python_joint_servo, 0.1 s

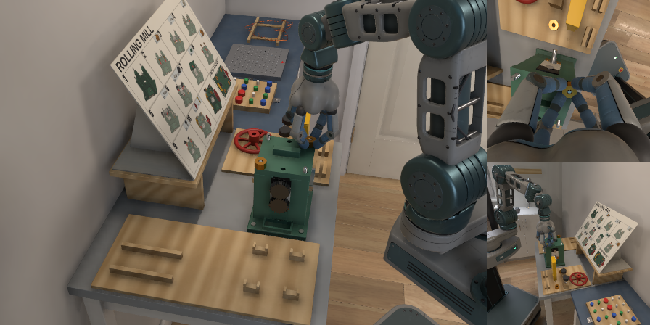R joints -80 85 7 113 0 59 167, 422 139 171, 0 0 -100, -99 -16 0, 19, tips 0 -18 156, 19 0 156, 0 21 157, -19 0 157. Torso joints 591. Base. Camera -187 835 849, 60 -49 -63, -63 -77 0
arm.servo_j([-1.400, 1.480, 0.127, 1.980, -0.007, 1.031, 2.911])
arm.gripper.move(0.019)
arm.move_thumb(0.000, -0.018, 0.156)
arm.move_index(0.019, 0.000, 0.156)
arm.move_middle(0.000, 0.021, 0.157)
arm.move_ring(-0.019, 0.000, 0.157)
torso.move(0.591)
base.move(0.000, 0.000, 0.000)

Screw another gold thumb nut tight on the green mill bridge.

arm.servo_j([-1.401, 1.485, 0.123, 1.984, -0.005, 1.031, 2.931])
arm.gripper.move(0.004)
arm.move_thumb(0.000, -0.005, 0.150)
arm.move_index(-0.002, 0.000, 0.145)
arm.move_middle(0.000, -0.001, 0.145)
arm.move_ring(0.003, 0.000, 0.145)
